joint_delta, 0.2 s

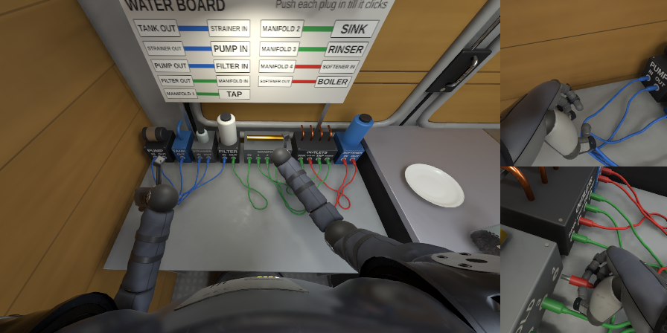R joints 21 11 -26 83 -11 -93 131, 574 -227 35, 45 18 -88, -15 -95 -28, 3, tips 18 34 106, 18 58 108, 7 45 62, -10 43 56, -22 42 51. L joints -5 12 -13 126 -34 -100 105, 441 299 145, 51 0 -86, 0 -100 0, 13, tips 18 -27 106, 17 -67 107, 6 -43 74, -10 -41 66, -21 -40 59. Torso joints 801. Base. Head -6 54. Camera 122 -8 702, 58 -6 -81, -11 -99 0

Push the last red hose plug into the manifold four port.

R519489503472496489505497t501504498i501493496m500500500r500500500l500500500 L499500499501499500500501t499500500i500500500m500500500r500500500l500500500 B500500500 E500500
